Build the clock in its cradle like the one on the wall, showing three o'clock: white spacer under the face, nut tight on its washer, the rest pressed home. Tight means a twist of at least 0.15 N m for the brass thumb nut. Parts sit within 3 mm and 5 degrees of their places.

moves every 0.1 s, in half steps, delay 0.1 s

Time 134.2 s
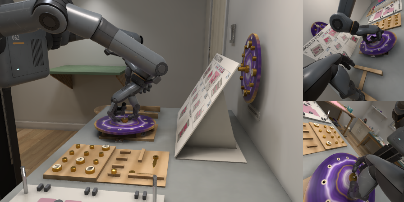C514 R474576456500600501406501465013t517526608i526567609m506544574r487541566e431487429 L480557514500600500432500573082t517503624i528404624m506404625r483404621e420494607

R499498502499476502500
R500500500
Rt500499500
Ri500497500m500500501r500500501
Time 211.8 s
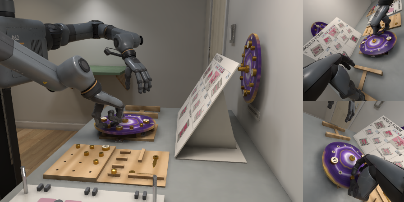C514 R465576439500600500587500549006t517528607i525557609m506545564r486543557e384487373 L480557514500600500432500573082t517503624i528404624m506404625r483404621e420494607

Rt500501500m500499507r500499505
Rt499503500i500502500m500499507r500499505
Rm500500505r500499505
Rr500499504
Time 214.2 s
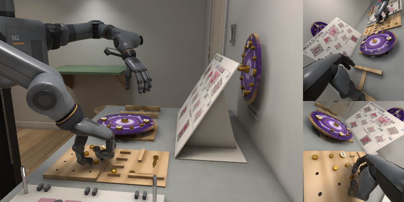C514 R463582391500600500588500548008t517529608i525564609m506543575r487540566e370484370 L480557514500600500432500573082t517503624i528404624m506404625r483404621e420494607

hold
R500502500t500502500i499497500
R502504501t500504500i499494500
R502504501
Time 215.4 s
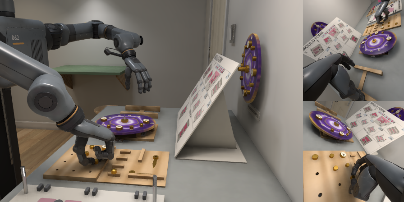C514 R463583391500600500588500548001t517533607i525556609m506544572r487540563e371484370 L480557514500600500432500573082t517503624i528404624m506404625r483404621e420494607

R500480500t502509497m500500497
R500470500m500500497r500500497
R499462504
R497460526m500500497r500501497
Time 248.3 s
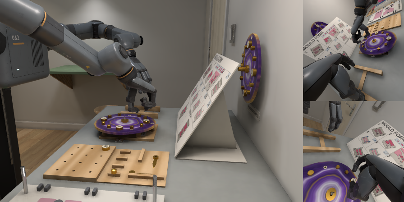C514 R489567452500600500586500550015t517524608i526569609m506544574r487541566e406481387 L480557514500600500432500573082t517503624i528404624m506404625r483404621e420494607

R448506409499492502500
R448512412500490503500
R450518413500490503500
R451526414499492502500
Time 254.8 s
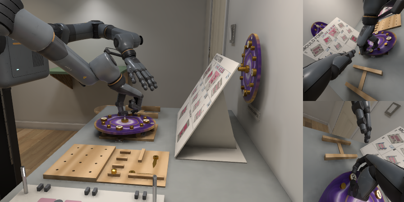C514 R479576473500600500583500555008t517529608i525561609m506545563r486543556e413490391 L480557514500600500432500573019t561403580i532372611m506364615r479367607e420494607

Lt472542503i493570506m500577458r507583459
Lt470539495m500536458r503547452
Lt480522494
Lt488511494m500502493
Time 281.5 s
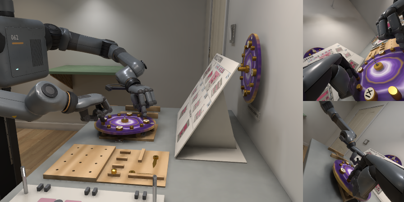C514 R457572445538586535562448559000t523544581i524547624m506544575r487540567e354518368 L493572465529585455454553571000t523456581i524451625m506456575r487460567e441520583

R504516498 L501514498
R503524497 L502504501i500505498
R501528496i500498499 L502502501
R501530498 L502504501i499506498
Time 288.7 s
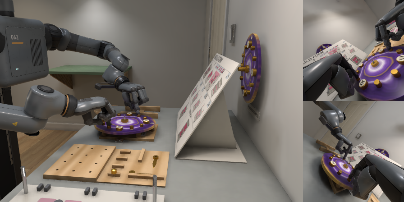C514 R462573437544585529571447547000t523544581i524550625m506544575r487540567e350526370 L487571473536585462442552562000t523456581i524453624m506456575r487460567e435521591

R505530497i499491497
R501528498i499491496
R501516498i499491496
R503502497i499492497 L504504501i500505498
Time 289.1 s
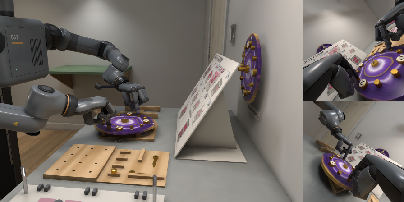C514 R463573437544585529571447547000t523544581i524548624m506544575r487540567e351526370 L487571473536585462442552562000t523456581i524452624m506456575r487460567e435521591

R501488496 L504492501e497500503
R503478497 L499480502e495502506
R517480498i500496498 L480482502i500501500
R537492496500500500500i500501500 L459492506i500498501
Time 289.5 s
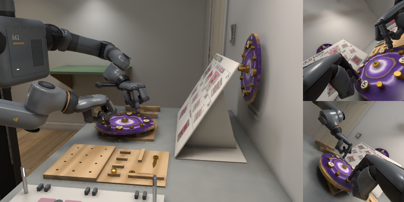C514 R463570437543586528572449547000t523543581i523545623m506544575r487540567e352522368 L487569473535586462441551563000t523456581i523456623m506456575r487460567e435521591

R560500492 L441500509
R574502491i500502501 L430502510i500499500
R566500492 L437502508
R548500495 L451502504e476526514
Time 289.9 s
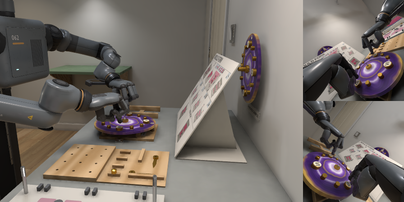C514 R475569435543586528572448547000t523543581i523546623m506544575r487540567e363521368 L475568475535586463441552563000t523456581i523453624m506456575r487460567e431524595

R525506497 L472508503e475536508
R507512498 L490514502e479536504
R500516500 L498516499e482536500
R500516500 L501516498e481536498
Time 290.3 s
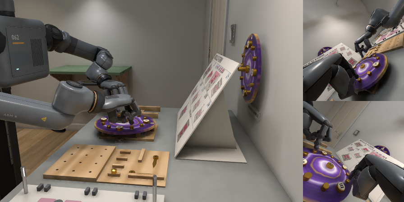C514 R482570434543586528572448547000t523544581i524548624m506544575r487540567e369522369 L468570476535586463441551563000t523457581i523453624m506456575r487460567e426530597

R500512500 L500512500e487522500
Li500499501e494508501
Li500499501
Ri500498499 Li500501500
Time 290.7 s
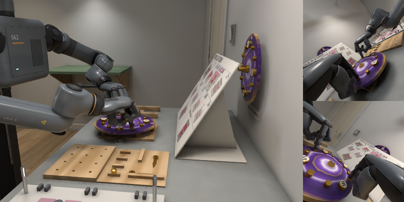C514 R482572434544585528572448547000t523544581i524548624m506544575r487540567e369524370 L468571476536586462442552563000t523457581i524452624m506456575r487460567e423535597

R500508500 L503506500
R500518500
R500526500i500497499 Li500502499
R500530497i500496499
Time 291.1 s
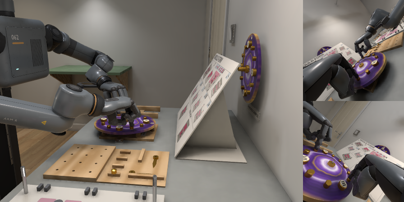C514 R482572434544585528571448547000t523544581i524548624m506544575r487540567e369525370 L468571476535586462442552563000t523456581i524451624m506456575r487460567e423535597

R501532498i500494498 Li500503499
R501532498i500496499 Li500501500
Ri500495498
Li500504499
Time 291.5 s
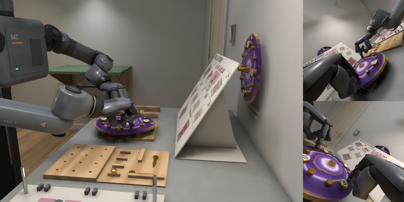C514 R481573434545585529571447546000t523544581i524549625m506544575r487540567e368526370 L468571476536585462442552563000t523456581i524451624m506456575r487460567e423535597

Li500505498
R504532501
hold
R502532501
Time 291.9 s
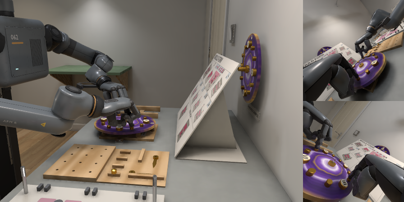C514 R482573434545585529571447546000t523544581i524548624m506544575r487540567e368526370 L468571476536585462442552563000t523456581i524452624m506456575r487460567e423535597

R497532500 Li500504499
R497532497
R498532496 Li500505498
R501532496
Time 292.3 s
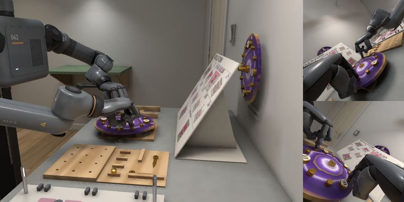C514 R481573434545585529571447546000t523543581i524549624m506544575r487540567e368526370 L468571476536585462442552563000t523456581i524452624m506456575r487460567e423535597

R505532497
R504532498i500495498
R501528498i500495498
R500516500
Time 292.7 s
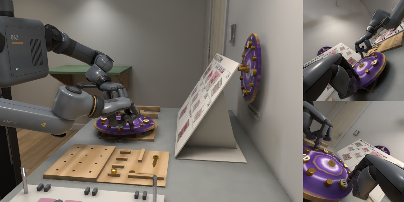C514 R482573434545585529571447547000t523543581i524548624m506544575r487540567e368526370 L468571476536585462442552563000t523457581i524453624m506456575r487460567e423535597

R501502498 L504504498
R501490498i500495498 L503492500i500503499
R500478500497500503500 L502480501502500501500
R499472507494498508500 L501474498506500505500
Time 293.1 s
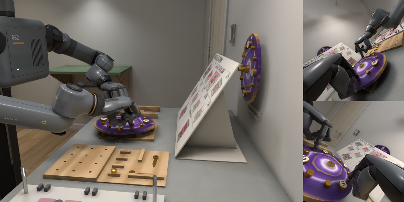C514 R482572434543586528572448547000t523543581i523546623m506544575r487540567e369523369 L468571475535586462441551563000t523457581i523454623m506456575r487460567e423534597

R501476506490498512500i500501500 L501476498511500512500i500499500
R502480504490498515500 L503480500513500513500
R503482500489500517500i500502501 L504480498514500511500
R501480498489500517500 L503480497514500511500i500499501
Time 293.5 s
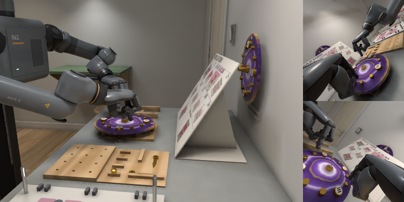C514 R482566435536590524575457550000t523543581i523546623m506544575r487540567e375507368 L468566476530590468438543566000t523457581i523453624m506456575r487460567e429528596

R500478497490500515500 L500478497513500513500
R500480500490500515500 L501478498513500513500i500499500
R501480498489500514500i500499500 L501478498513500513500i500501500
R501478498487500516500 L501478498514500514500
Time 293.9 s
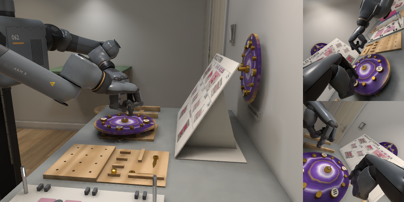C514 R482562435525595518580469552000t523544581i524548624m506544575r487540567e382487372 L468561475521595478435530569000t523456581i524453624m506456575r487460567e434522592

R501476498485500521500e540402553 L504478498517502517500i500501500
R505476494484502520500 L503478497517502517500
R503488493487502513500 L501488498511500509500
R500496497496500505500 L500496500
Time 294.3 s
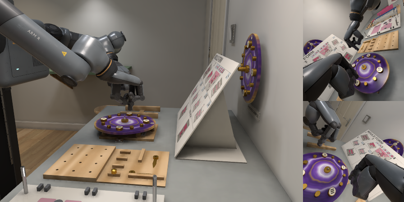C514 R482557434512599508583485554000t523544581i523547624m506544575r487540567e389468382 L468556475509599490432514572000t523456581i524452624m506456575r487460567e439517587

hold
hold
hold
R502500501t500501507i501510503
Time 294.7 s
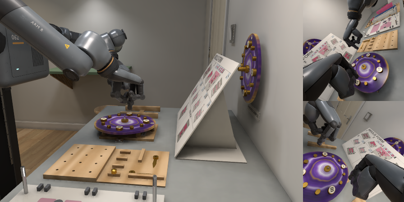C514 R482556434510599507583488554000t523544581i523547624m506544575r487540567e390466384 L468556475508599491432512572000t523456581i524452624m506456575r487460567e440516586

Rt498490530i503529505
Rt495464542i504541503
Rt494446531i504545497
Rt496454511
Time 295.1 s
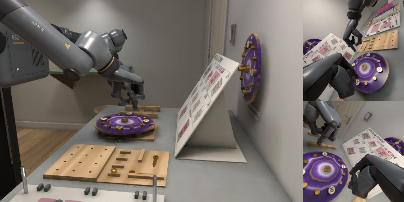C514 R482556434510599507583488554009t521534611i526573629m506544575r487540567e390466384 L468556475508599491432512572000t523456581i524452624m506456575r487460567e440516586

Rt499477499i502517496
Rt500491498
hold
hold
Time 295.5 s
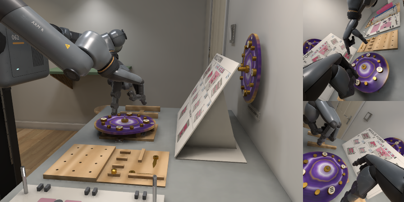C514 R482556434510599507583488554070t517488622i529604624m506544575r487540567e390466384 L468556475509599491432512572000t523456581i524452624m506456575r487460567e440516586

L501500506
L509502533502500501500
L521502566505500504500
L529502591505500507500
L533504602506500508500
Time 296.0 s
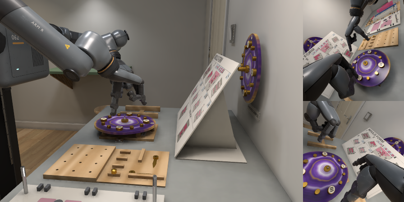C514 R482557434510599507583488554070t517487622i529604624m506544575r487540567e390466384 L471556482507599493432510573000t523456581i524452624m506456575r487460567e436514592

L535506606506500508500
L533504599508500506500
L521502569506502505500
L512502536
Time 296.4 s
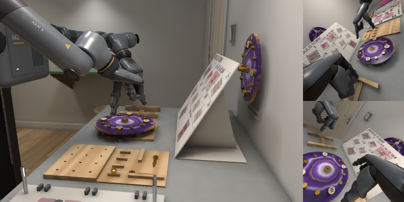C514 R482556434510599507583488554070t517487622i529604624m506544575r487540567e390466384 L478557505502600498432503573000t523456581i524452624m506456575r487460567e424508605

L508502519502500501500
L506502518
Re498500499 L503502513503502500500e499460502
L503502515503500500500e499416494
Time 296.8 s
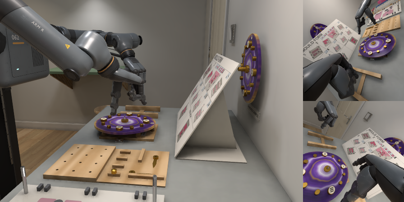C514 R482556434510599507583488554070t517487622i529604624m506544575r487540567e390466384 L480557511501600499432501574000t523456581i524452624m506456575r487460567e421506607

L505498517502496501500e495424496
L504496511e494468501
Le500492500
hold
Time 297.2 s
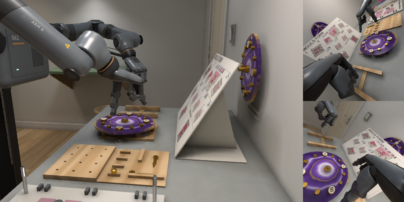C514 R482556434510599507583488554070t517487622i529604624m506544575r487540567e390466384 L480557514500600500432500573000t523456581i524452624m506456575r487460567e420493607

hold
hold
R497504500t500503501i500497501
R494508501499500502500t499508502i499491501
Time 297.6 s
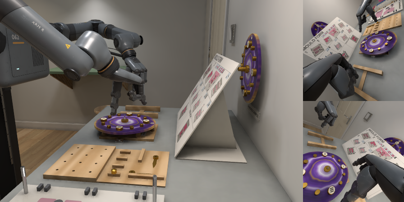C514 R482556434510599507583488554070t517487622i529604624m506544575r487540567e390466383 L480557514500600501432500573000t523456581i524452624m506456575r487460567e421493607

R493512502t500511502i499489501
R493512502499500502500t500511501i499491500
R492514501497500503500t500510497i500495498
R492514501497500503500t500509493i500494493
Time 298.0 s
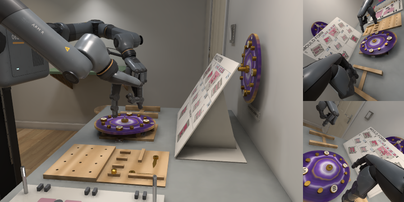C514 R481559434509599506583489554053t517498624i528591626m506544575r487540567e391466384 L480557514500600501432500573000t523456581i524452624m506456575r487460567e421493607

R490516502497500503500t500511487i499491488
R490518502497500503500t500511486i499490485
R490518502496500505500t500511491i499490490
R489520501498500506500t500510496i499490495
